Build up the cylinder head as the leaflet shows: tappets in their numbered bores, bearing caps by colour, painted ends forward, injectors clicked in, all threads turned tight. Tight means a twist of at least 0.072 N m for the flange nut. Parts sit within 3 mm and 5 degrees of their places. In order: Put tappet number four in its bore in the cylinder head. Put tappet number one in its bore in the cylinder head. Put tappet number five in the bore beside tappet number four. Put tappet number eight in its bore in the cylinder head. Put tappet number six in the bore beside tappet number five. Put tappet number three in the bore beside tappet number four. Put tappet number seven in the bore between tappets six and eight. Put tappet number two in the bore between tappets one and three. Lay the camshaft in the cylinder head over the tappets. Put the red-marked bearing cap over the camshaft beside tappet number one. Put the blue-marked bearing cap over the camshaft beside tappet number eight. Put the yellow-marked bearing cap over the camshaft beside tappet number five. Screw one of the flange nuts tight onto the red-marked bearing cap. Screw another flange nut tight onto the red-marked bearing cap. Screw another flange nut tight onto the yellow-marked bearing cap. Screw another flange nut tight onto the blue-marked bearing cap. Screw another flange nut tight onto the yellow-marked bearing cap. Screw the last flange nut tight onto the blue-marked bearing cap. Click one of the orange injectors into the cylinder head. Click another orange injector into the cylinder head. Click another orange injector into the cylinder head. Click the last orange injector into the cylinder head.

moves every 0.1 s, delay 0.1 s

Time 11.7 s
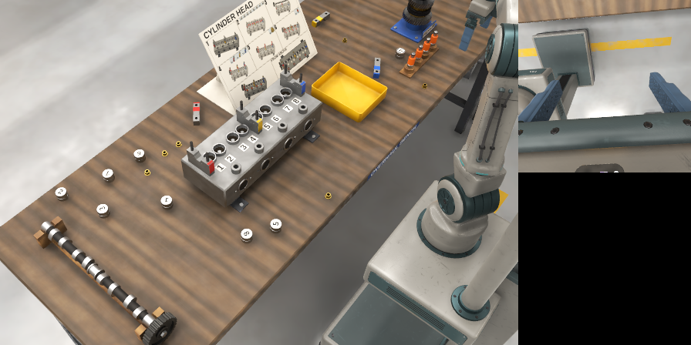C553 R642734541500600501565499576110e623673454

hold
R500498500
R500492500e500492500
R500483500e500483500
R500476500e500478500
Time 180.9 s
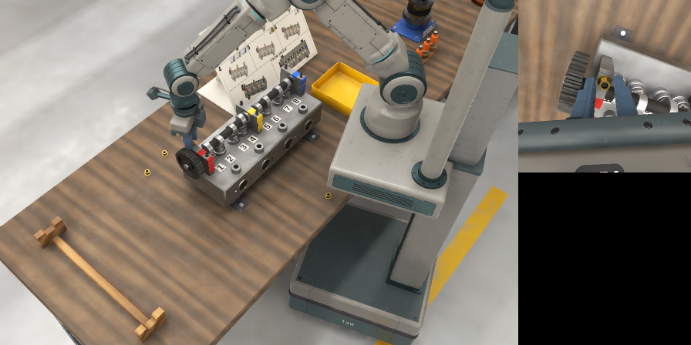C553 R455779487500600500518500598022e526673511

R500500500500443500500
R500500500499443500500
R501500500499443500500
R500500500500443500500
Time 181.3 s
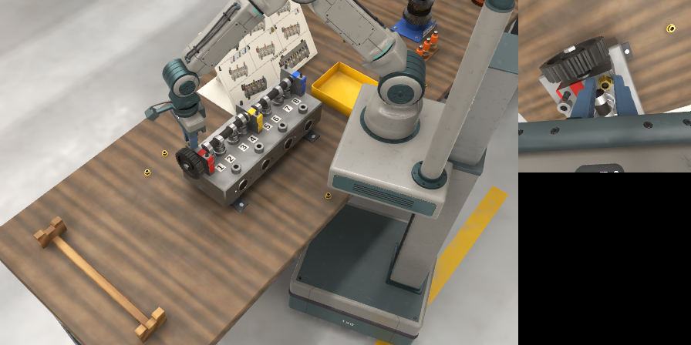C553 R455779487500600500431500573022e524676521

R500500500500443500500
R500500500500443500500e495510520
R500500500500443500500
R500500500500443500500
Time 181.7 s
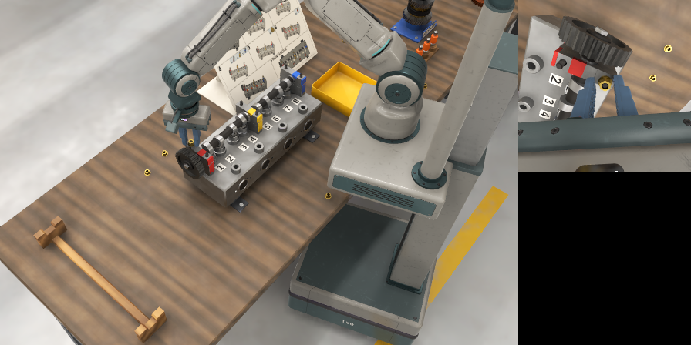C553 R455780487500600500400500498022e522680528

R500500500500443500500
R500500500499443499500
R500500501500443499500
R500500500500443500500e495514518
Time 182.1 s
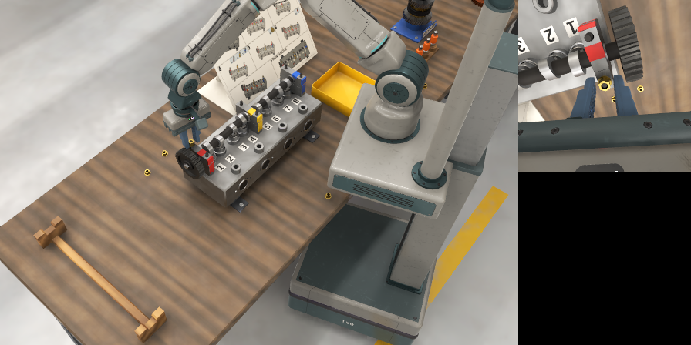C553 R455779487501600500427500432022e520684534

R501500499499443500500
R500500501499444500500
R500500501500453500500e495516515
R500500500500465500500
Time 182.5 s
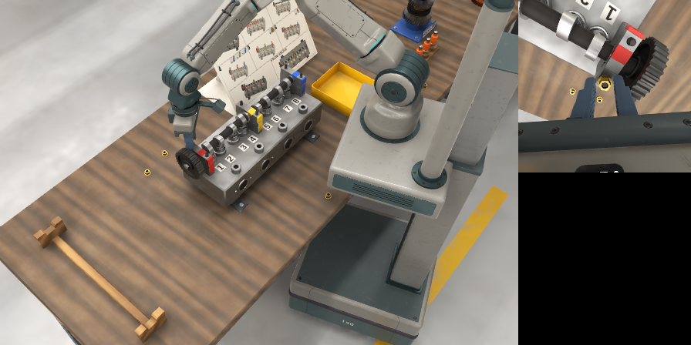C553 R455780487500600500499500400022e518690541

R500500500500481500500
R500499500500493500500
hold
R500500500500500500484
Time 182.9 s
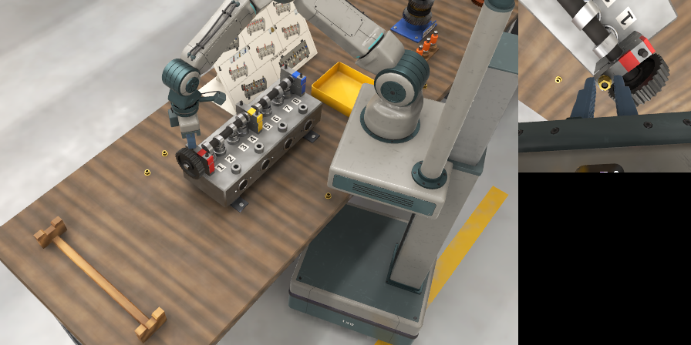C553 R456779487500600500523500403022e517693544

hold
hold
hold
hold
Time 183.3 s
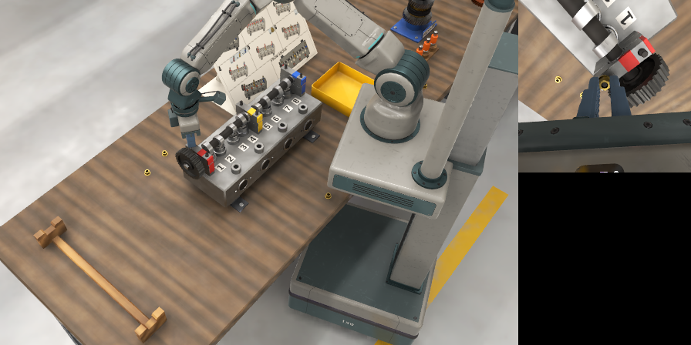C553 R456779487500600500523500403012e517693544

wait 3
R500501500
hold
hold
R500501500500513500500
R500501500500527500500e502495496
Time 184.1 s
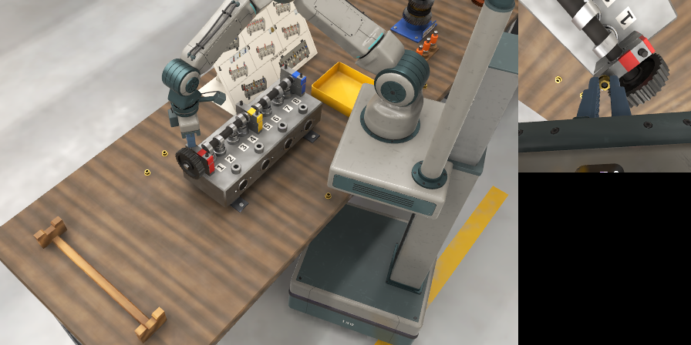C553 R456779487500600500523500403012e517693544

R500501500500542500500
R501501500500552500500
R501501500501556500500
R501501500501557500500
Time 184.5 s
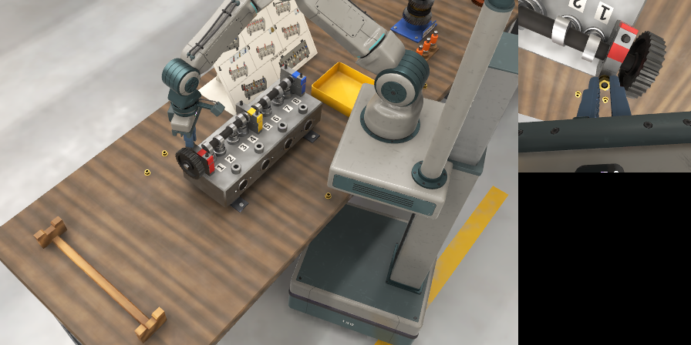C553 R455779487500600499468499405012e519689540

R501501500500557500500e504488486
R501501500500557500500
R501501500500557500500
R501501500501557499500
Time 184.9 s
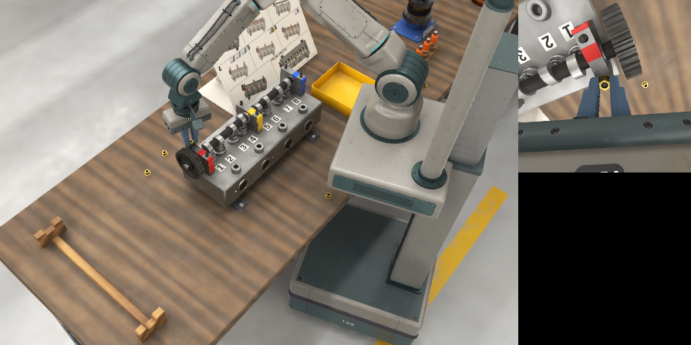C553 R455779487500600499405499469012e521682532

R501502500501557499500
R501502500500557500500
R501502500500557500500
R501502500500557499500e503494484
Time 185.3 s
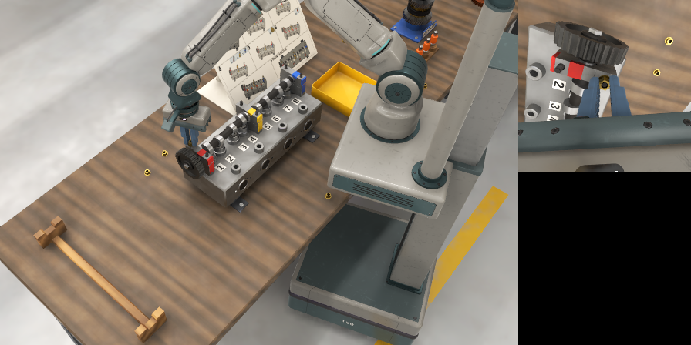C553 R455779487499600500413500549012e523677524

R501502500500558499500
R501502500501558500500
R501502500501557500500
R501502500500557499500
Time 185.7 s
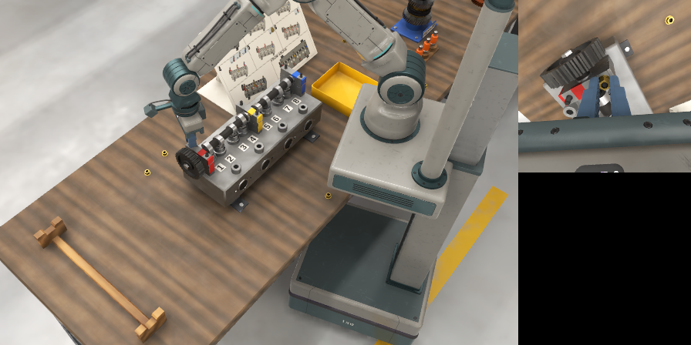C553 R455779487500600500468500595012e524675518

R501502500500557499500e502497486
R501502501500557500500
R501502501501557500500
R501502501501557500500
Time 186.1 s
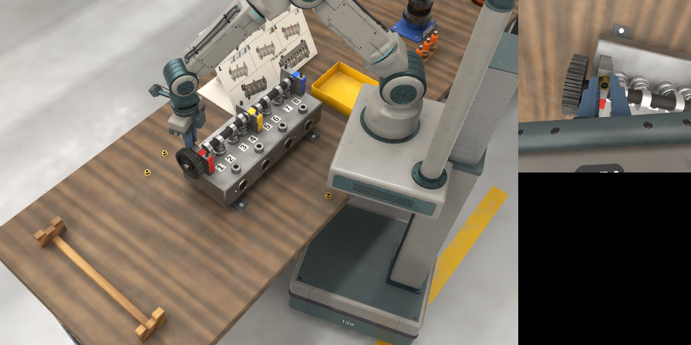C553 R455779487500600499557501582012e526673509

R501502501501557500500
R501502501500557500500
R502502501500557499500
R502502501501557499500
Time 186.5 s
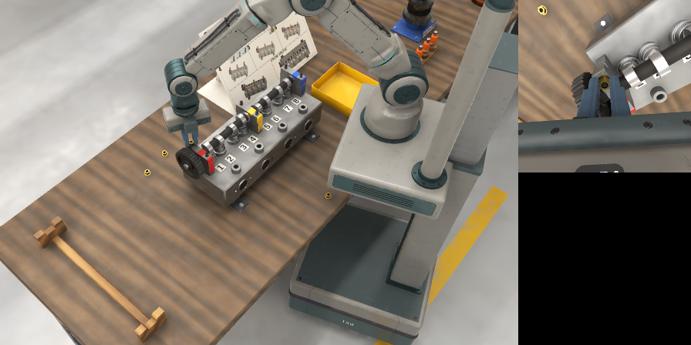C553 R455779487500600499599501513012e528672502

R502502501501557499500
R502502501501557499500e502501485
R502502501501557499500
R502502501501556499500
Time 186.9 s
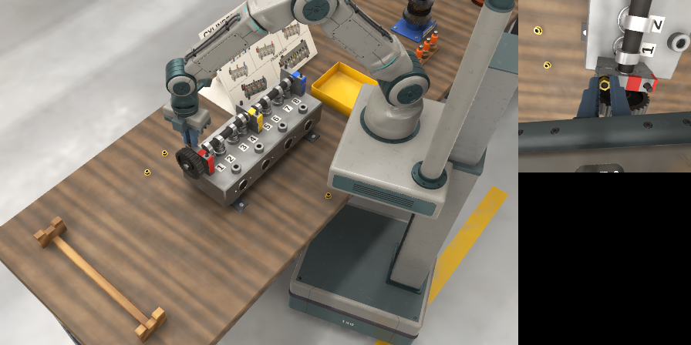C553 R455779487500600499583500444012e528672497

R502502501501547499500
R502502501501535499510e502503482
R502502501501520499500
hold
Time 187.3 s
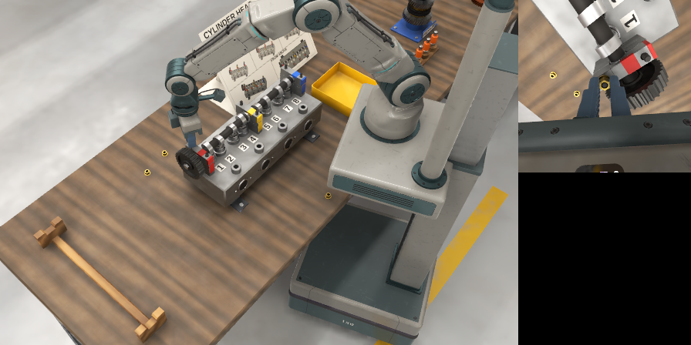C553 R455779487500600499529499404014e529673490

hold
R500500500500497500500
R500500500500487500500
R500500500500474500500
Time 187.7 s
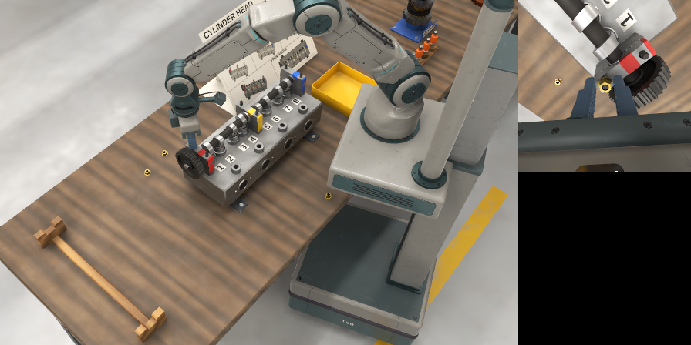C553 R456780487500600500526500403022e529673489

R500500500500459500500
R500499500499449500500
R500499500499444500500
R500500501499443500500
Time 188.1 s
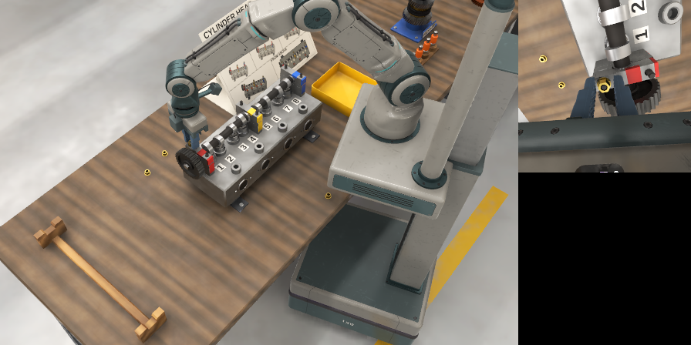C553 R456780487500600500570500429022e529673493

R500500500500443500500
R500500500500443500500
R500500500499443500500
R500500500499443499500
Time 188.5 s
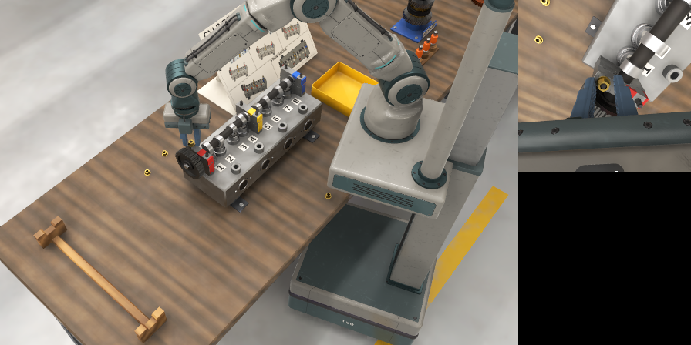C553 R455780487500600500600500504022e528672500

R500500500500443499500
R500500500500443500500
R500500500499443500500
R500500500499443500500
